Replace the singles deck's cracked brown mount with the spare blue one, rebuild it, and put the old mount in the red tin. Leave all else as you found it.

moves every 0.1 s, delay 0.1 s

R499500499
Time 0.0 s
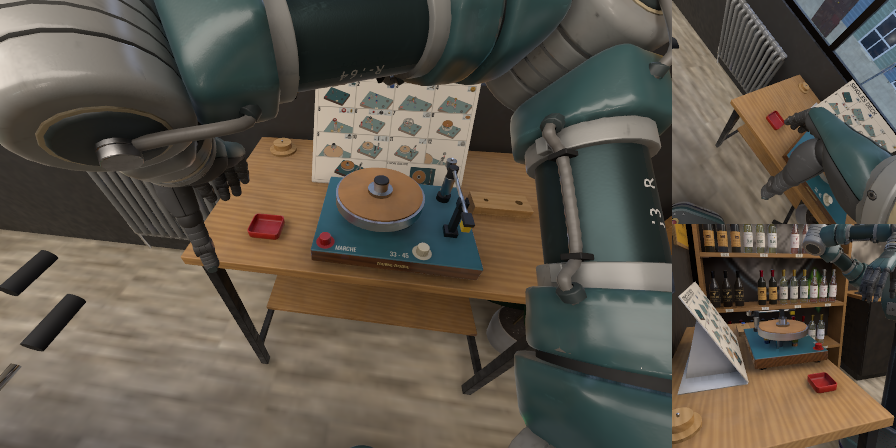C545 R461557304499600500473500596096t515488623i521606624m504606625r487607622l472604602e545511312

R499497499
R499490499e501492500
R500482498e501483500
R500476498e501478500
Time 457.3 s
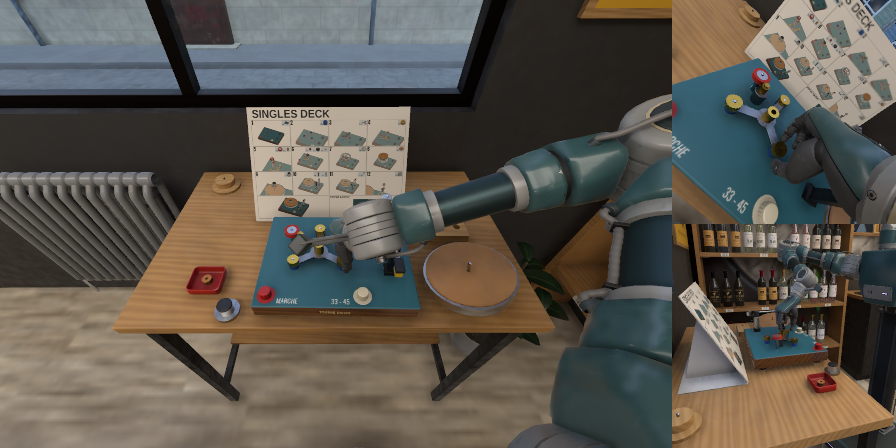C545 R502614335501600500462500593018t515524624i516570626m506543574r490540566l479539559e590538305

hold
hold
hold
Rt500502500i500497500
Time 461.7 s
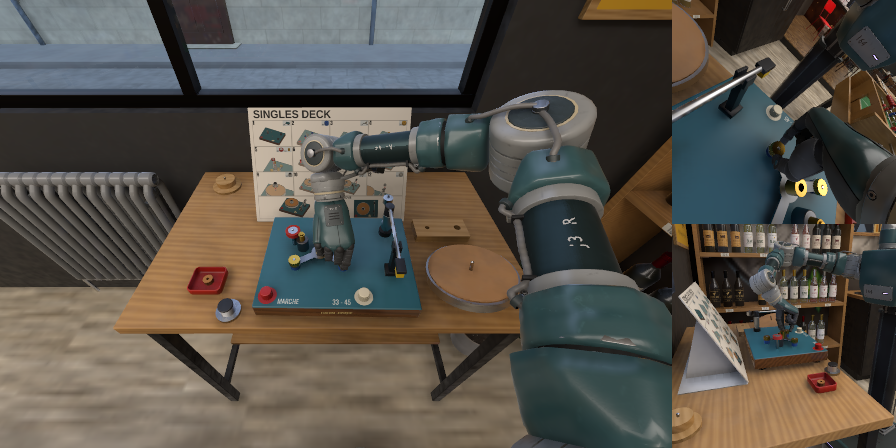C545 R501614335500600500516500401008t517530623i515564625m507545563r490543556l478542551e559541321

Rt502515495i503483494
hold
hold
hold
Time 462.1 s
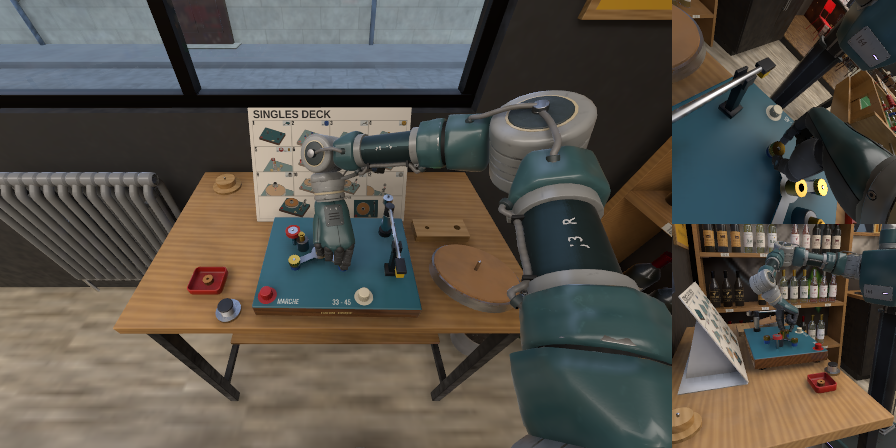C545 R501614335500600500516500401009t516530623i515564625m507545563r490543556l478542551e560541321

hold
Rt503517495i503482494
R500500499500500500500
hold
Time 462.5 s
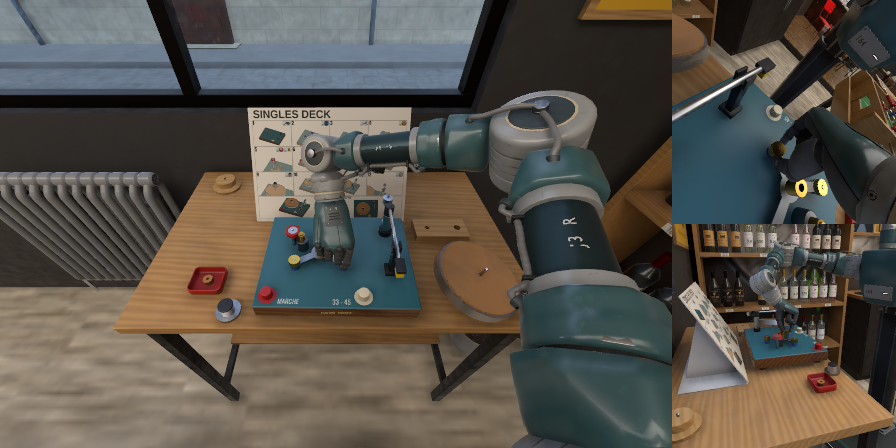C545 R501614335500600500516500401009t516530624i515564625m507545563r490543556l478542551e560541321

Rt502516495
hold
Rt501510498i502489497
Rt500502500i500498500
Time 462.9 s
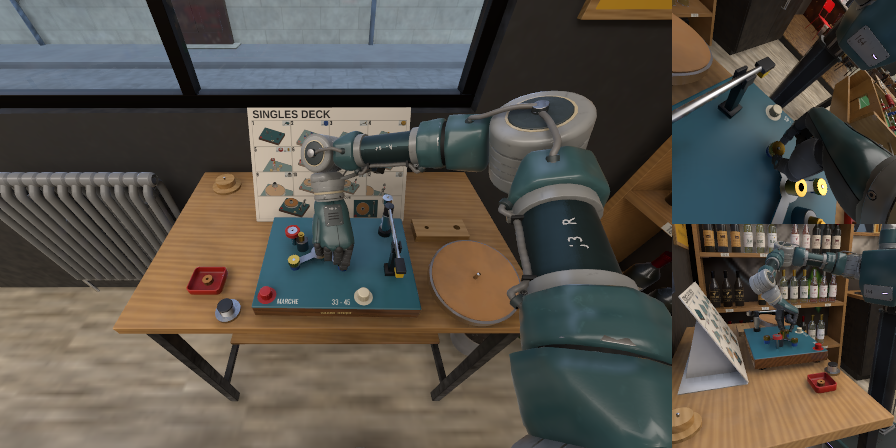C545 R501614335500600500515500401009t516530624i515564625m507545563r490543556l478542551e559541321

Rt500499500i500501500
Rt500499500i500501500
Rt500498500i500501500
Rt500498500i500502500
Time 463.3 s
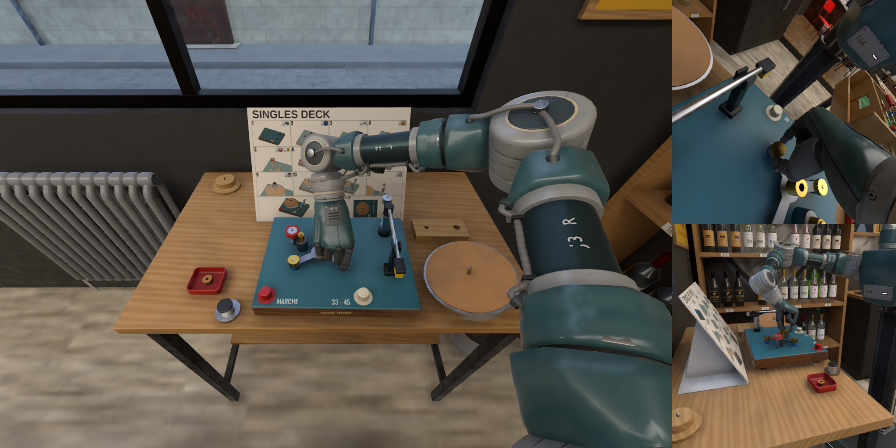C545 R501615335500600500516500401012t516528624i515566626m507545563r490543556l478542551e559541321

Rt500493500i500506500m500500502r500499502l500499502
Rt500494500i500506499m500500504r500499504l500499503
Rm500500506r500497505l501498506
Ri500501500m500500506r500499506l500499504
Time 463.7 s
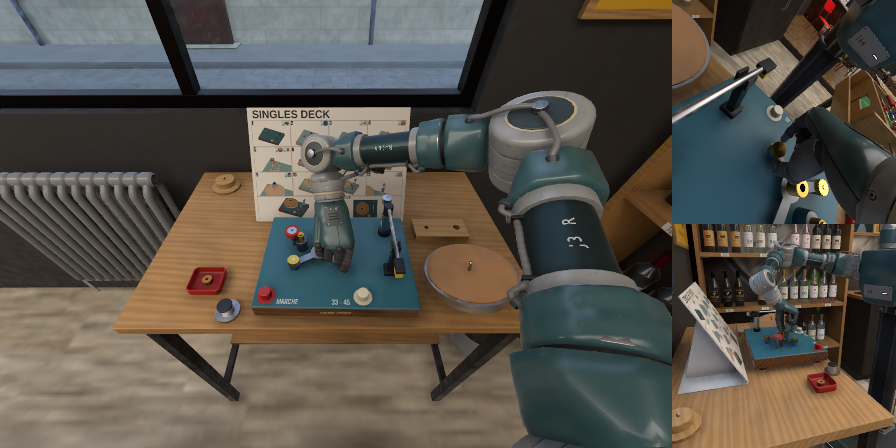C545 R501615335500600500516500401021t515522624i515572625m507544566r490541559l478541553e559541321

Rm499500506l500500503
R500498499m499499505r500501503l500500502
R501497499500500499500r500500502
R501494498r500500502
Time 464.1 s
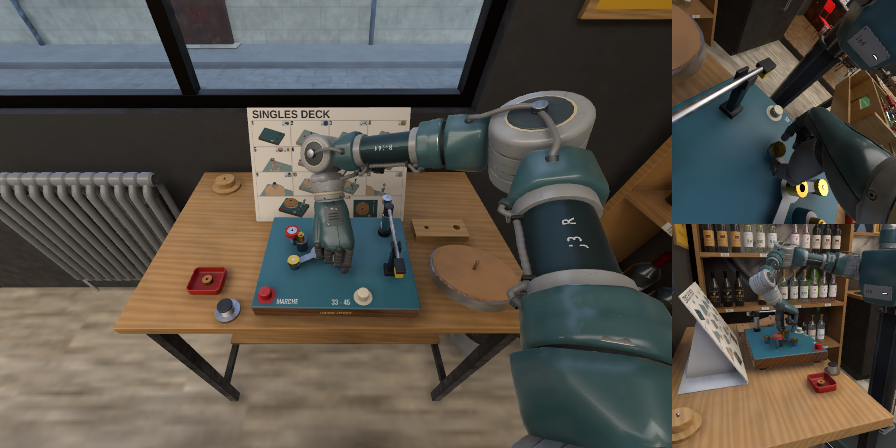C545 R501614335500600500516500401021t515521624i515573626m506543573r490541564l478540558e559541321

R500491498500497500500l501500501
R499489499500491500500r500500501
R498489500500483500500
R497489500500473500500l500499501
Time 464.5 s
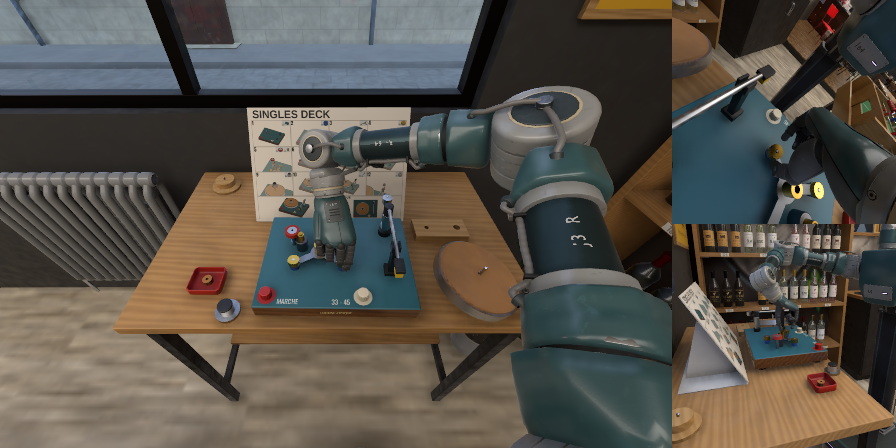C545 R501611335500600500525500403021t515521624i515573626m506543574r490541566l479540559e557539321

R497489501500467500500
R495489502500463500500
R493490503500461499500e477485500
R493492503500460499500e476477497
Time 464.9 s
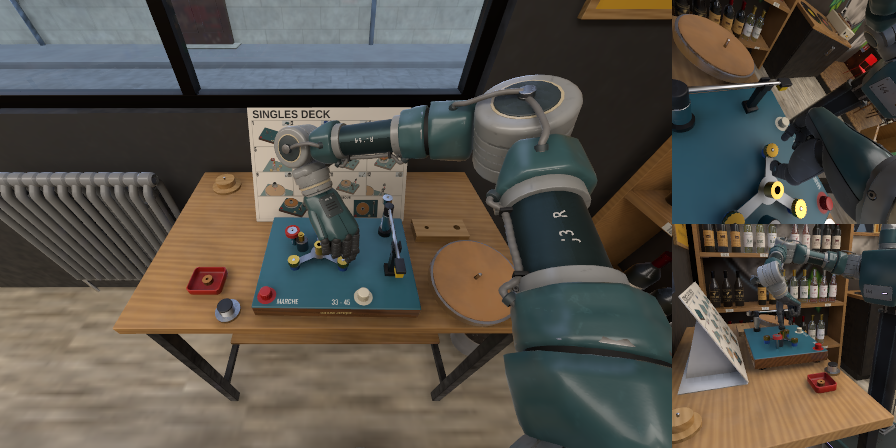C545 R500606336500600500568500427021t515521624i515573626m506543574r490540566l479539560e549535322

R493493503500460500500e482482497
R494495503500461500500e489490498
R495496503500461500500e495492498
R494496503500460500500
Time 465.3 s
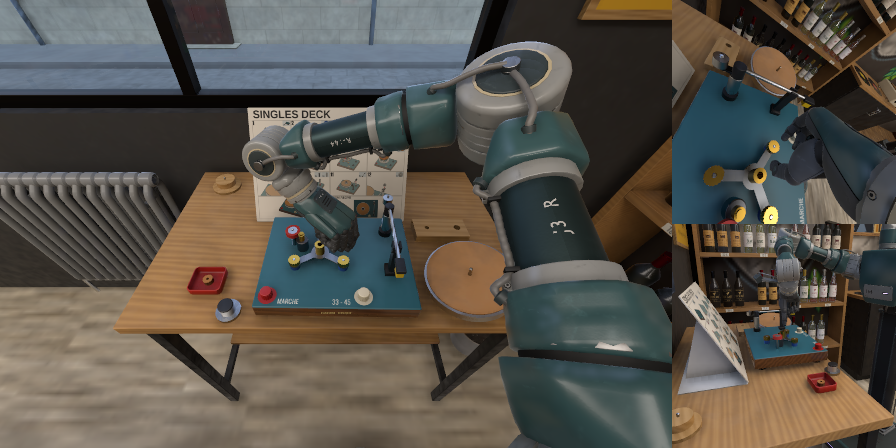C545 R497604338500600500597500477021t515521624i515573626m506543574r490540566l479539560e544528320

R494496502500460500500
R494496502500461500500
R495496502500461500500
R495496502500460500500
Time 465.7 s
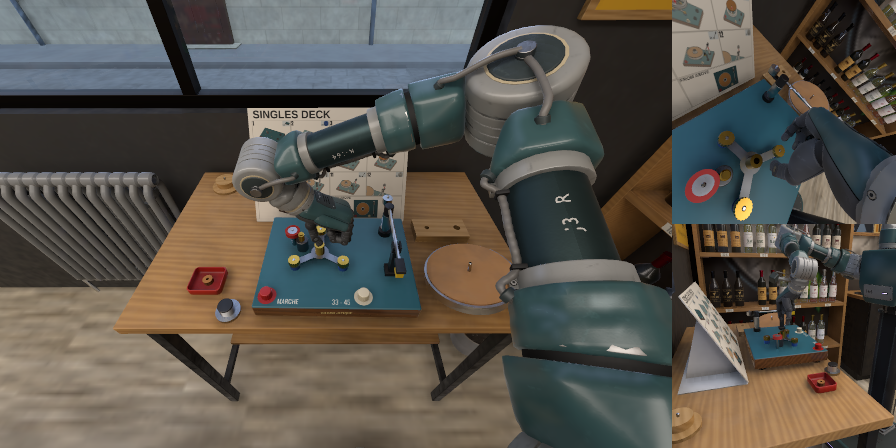C545 R495603339500600500594500535021t515521624i515573626m506543574r490540566l479539560e548525319

R494496502500460500500e518493494
R494496502500461500500e524499495
R495496501500461500500
R495496502500461500500
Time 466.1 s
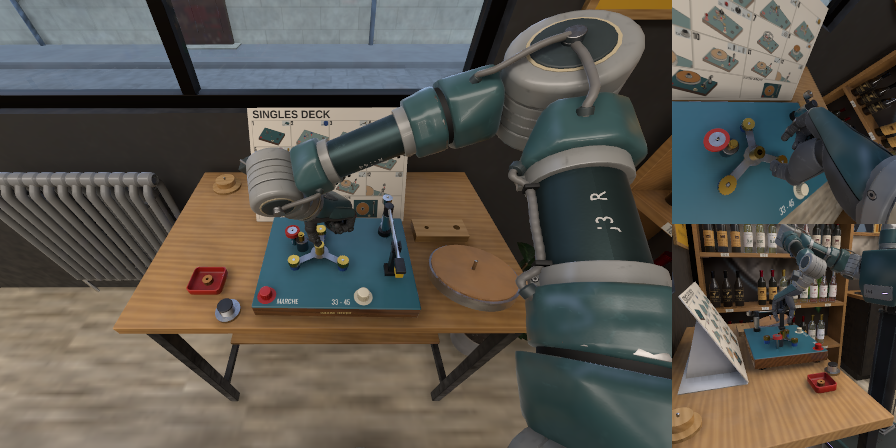C545 R493601341500600500558500581021t515521624i515573626m506543574r490540566l479539560e557524317

R495496502500460500500
R495497502500460500500
R495497502500460501500
R495496502500461501500e534506486
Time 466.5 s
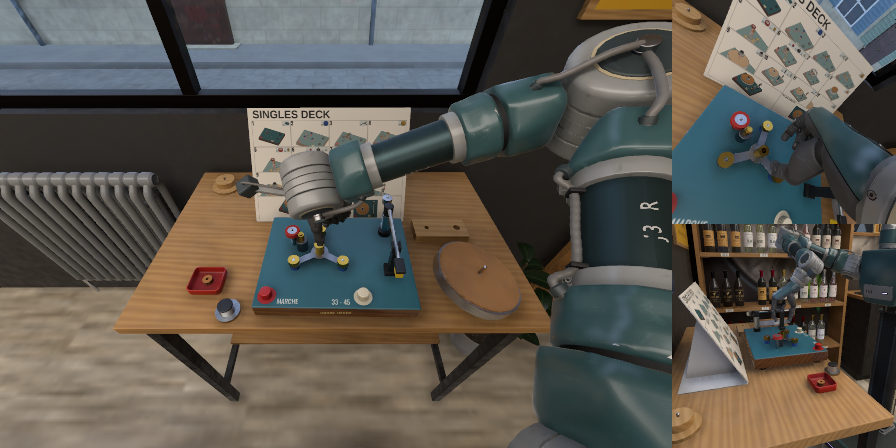C545 R491600342500600500503500600021t515521624i515573626m506543574r490540566l479539560e571526313

R495496502500462500500e530507487
R495497502500465500500e525509489
R496498502499470501500e520509491
R497498502499476501500
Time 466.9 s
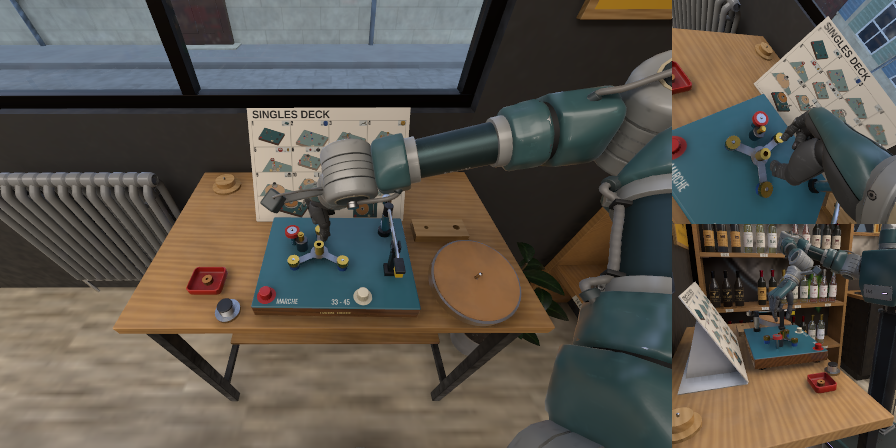C545 R489598343501600500451500587021t515521624i515573626m506543574r490540566l479539560e581528308

R497498501500483501500
hold
R499499499500498500500
hold
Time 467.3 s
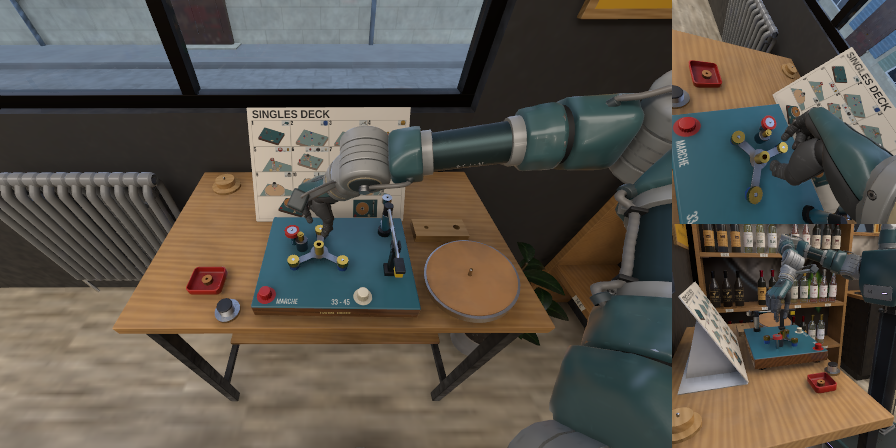C545 R488598344500600500434500575021t515521624i515573626m506543574r490540566l479539560e583529307

hold
hold
Rt500499500i500501500
Rt499492502i499509502
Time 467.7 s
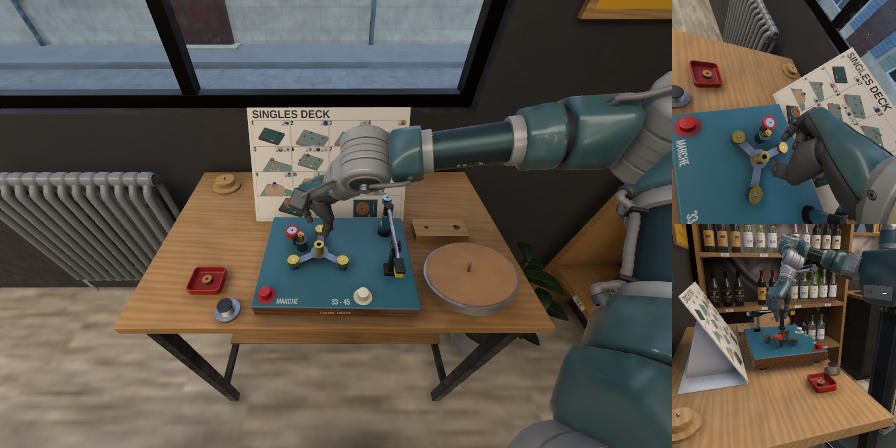C545 R488597344500600500434500575021t515521624i515573626m506543574r490540566l479539560e583529307

Rt499480502i499521501
Rt500472499i500527498
Rt500476497i501522496
hold
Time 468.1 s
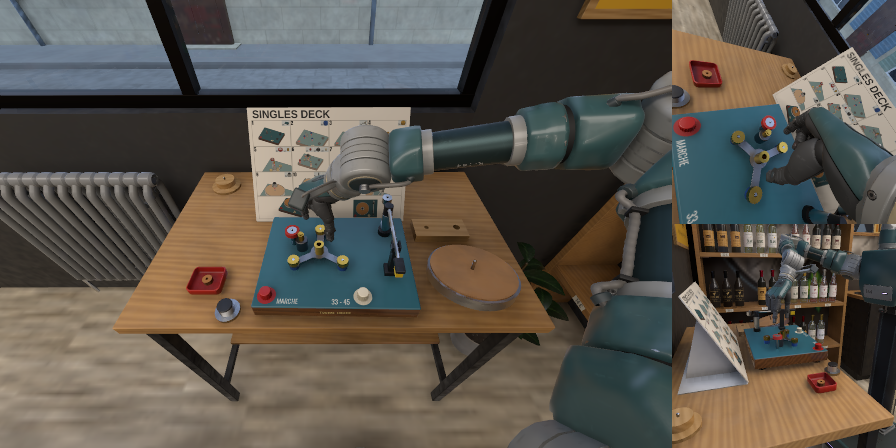C545 R488597344500600500434500575057t515498625i514598626m506543574r490540566l479539560e583529307

hold
hold
hold
hold
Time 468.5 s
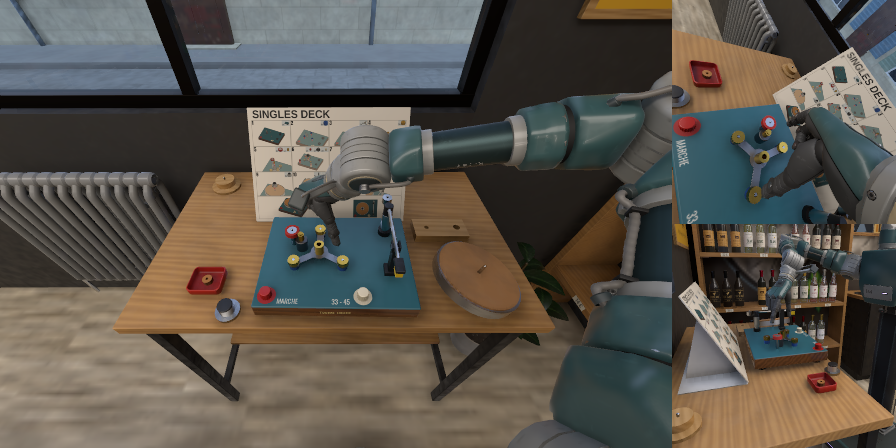C545 R488597344500600500434500575070t515489623i515605623m506543574r490540566l479539560e583529307

hold
hold
hold
hold
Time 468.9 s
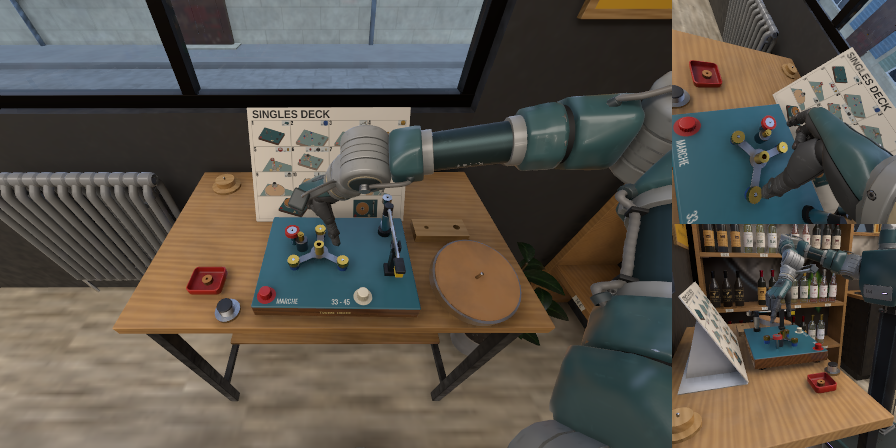C545 R488597344500600500434500575071t515489623i515605623m506543574r490540566l479539560e583529307

hold
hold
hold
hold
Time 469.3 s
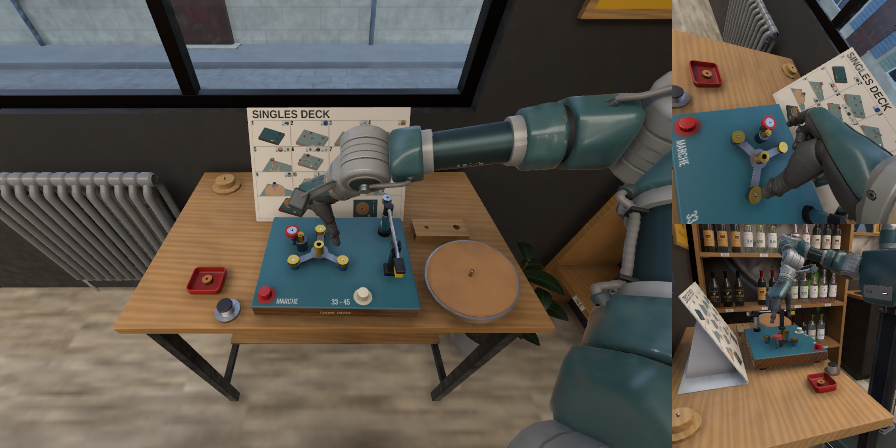C545 R488597344500600500434500575071t515489623i515605623m506543574r490540566l479539560e583529307

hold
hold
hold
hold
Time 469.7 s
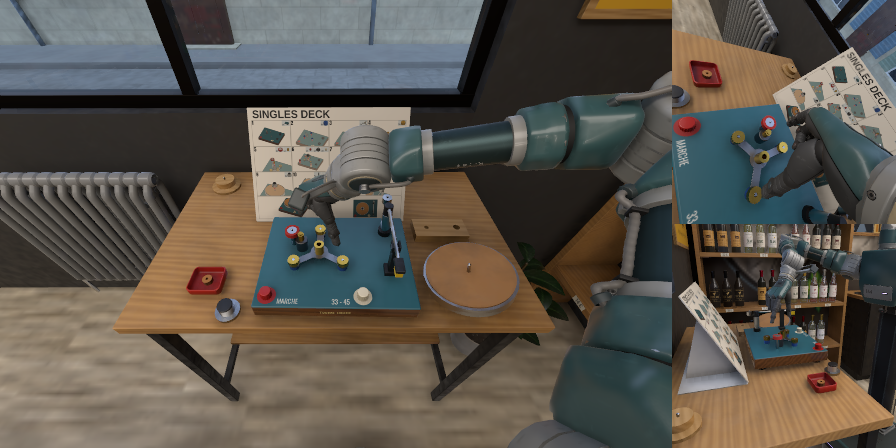C545 R488597344500600500434500575071t515489623i515605623m506543574r490540566l479539560e583529307

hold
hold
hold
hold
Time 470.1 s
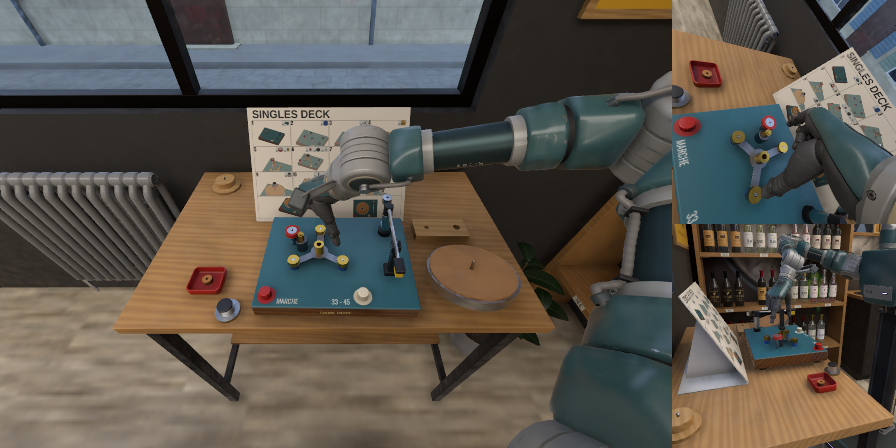C545 R488597344500600500434500575071t515489623i515605623m506543574r490540566l479539560e583529307

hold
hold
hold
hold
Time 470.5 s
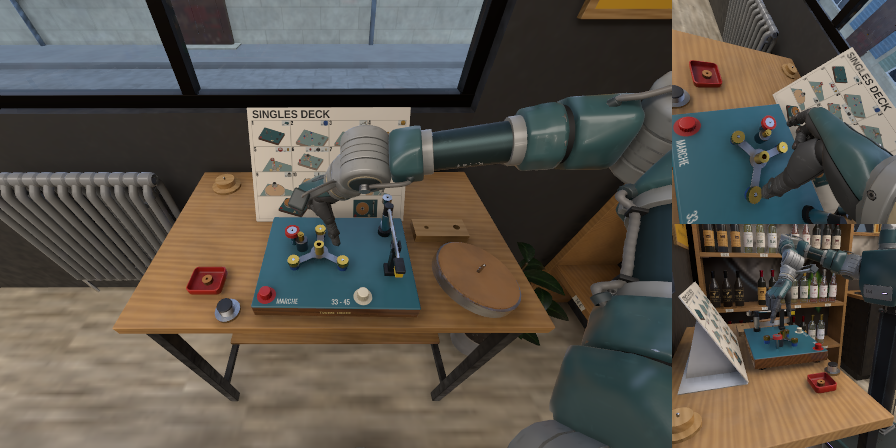C545 R488597344500600500434500575071t515489623i515605623m506543574r490540566l479539560e583529307

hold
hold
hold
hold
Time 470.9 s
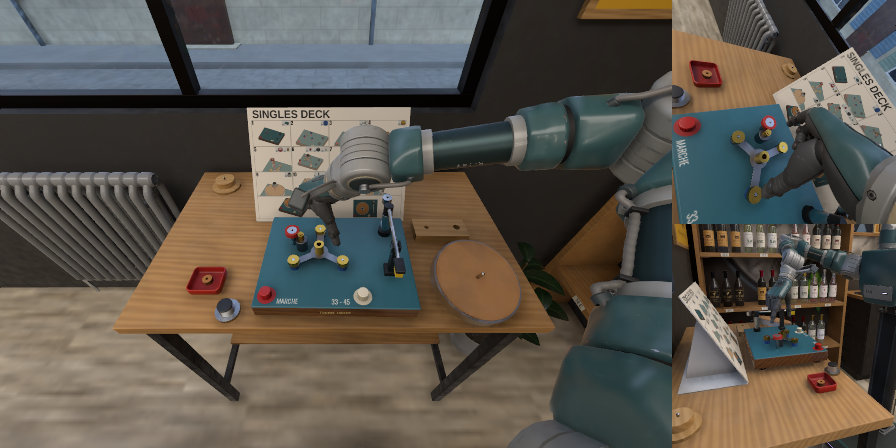C545 R488597344500600500434500575071t515489623i515605623m506543574r490540566l479539560e583529307

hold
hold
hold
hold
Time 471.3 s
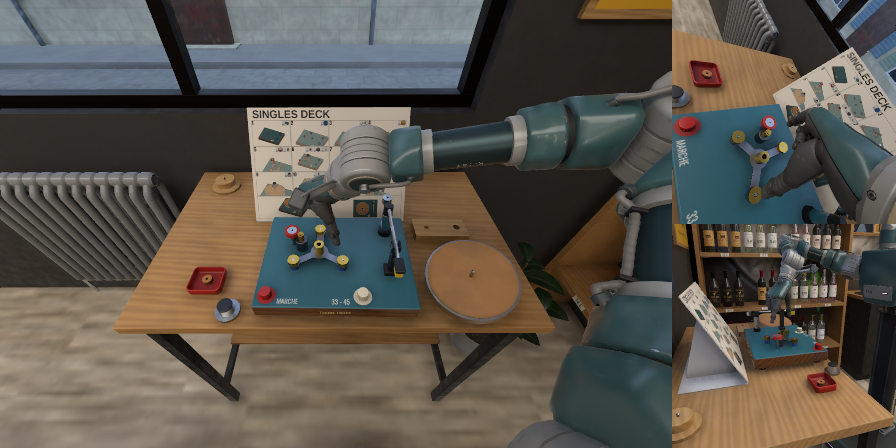C545 R488597344500600500434500575071t515489623i515605623m506543574r490540566l479539560e583529307

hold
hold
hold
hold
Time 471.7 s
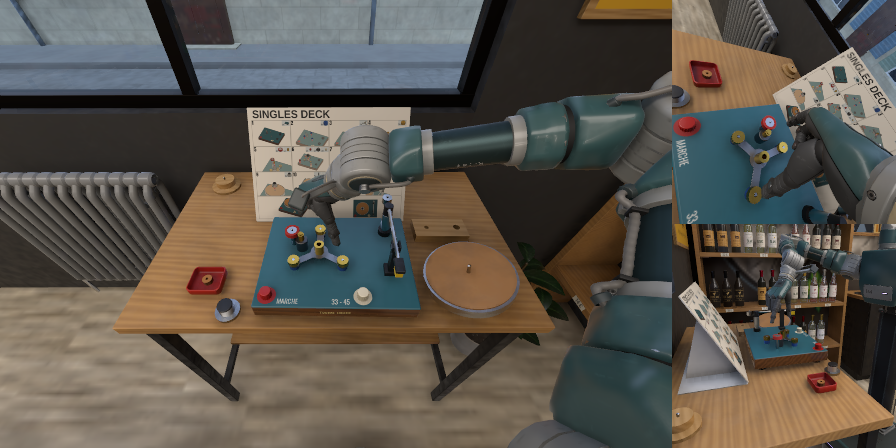C545 R488597344500600500434500575071t515489623i515605623m506543574r490540566l479539560e583529307

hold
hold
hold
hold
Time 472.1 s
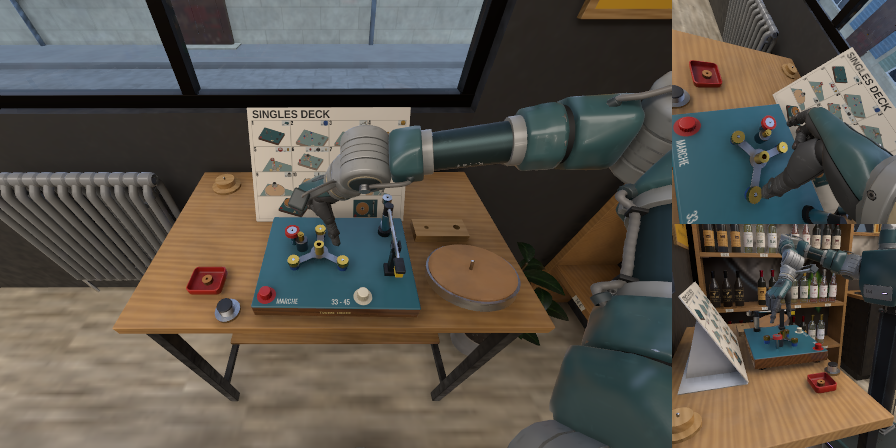C545 R488597344500600500434500575071t515489623i515605623m506543574r490540566l479539560e583529307

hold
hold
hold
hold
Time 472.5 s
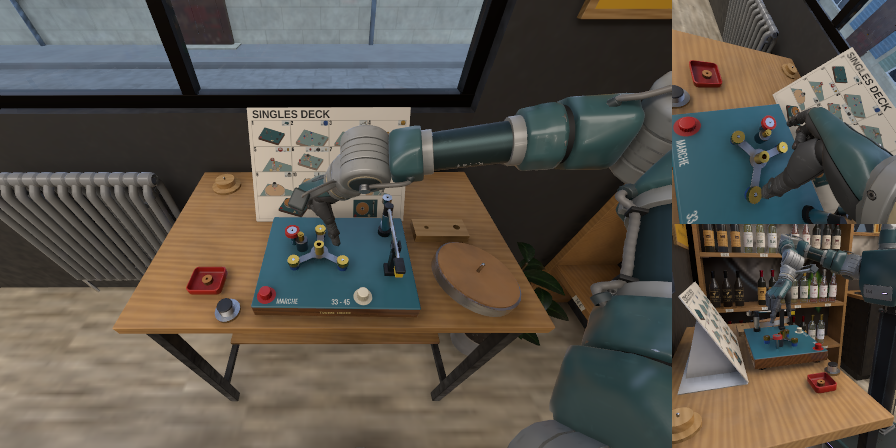C545 R488597344500600500434500575071t515489623i515605623m506543574r490540566l479539560e583529307

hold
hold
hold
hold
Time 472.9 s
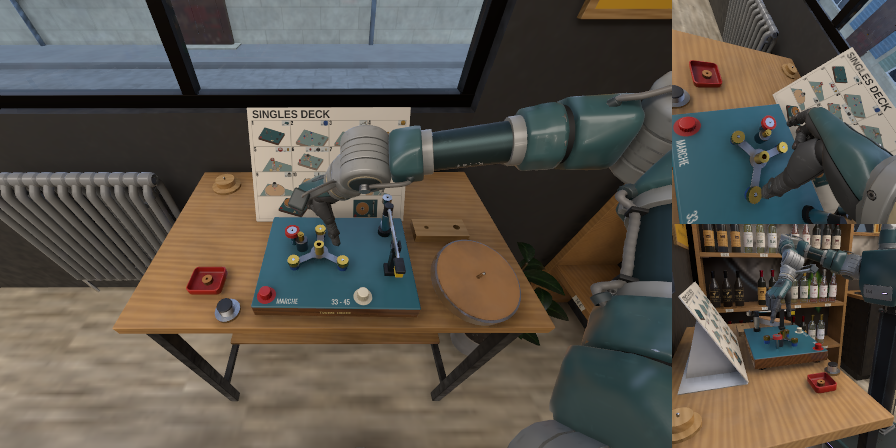C545 R488597344500600500434500575071t515489623i515605623m506543574r490540566l479539560e583529307

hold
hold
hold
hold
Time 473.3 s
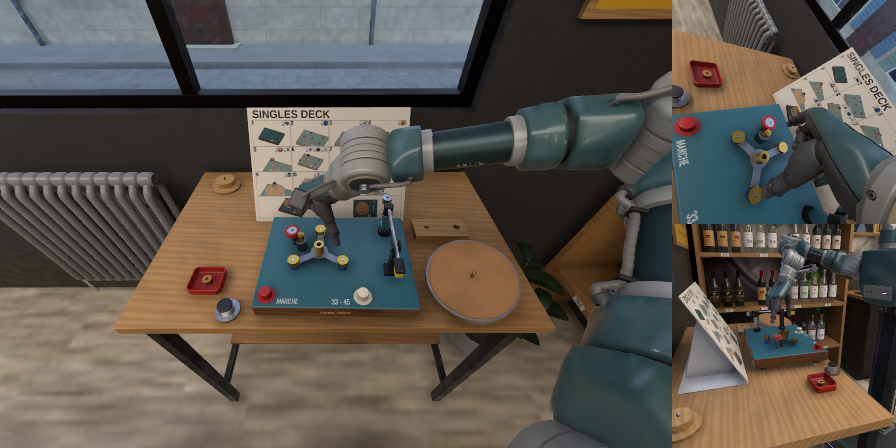C545 R488597344500600500434500575071t515489623i515605623m506543574r490540566l479539560e583529307

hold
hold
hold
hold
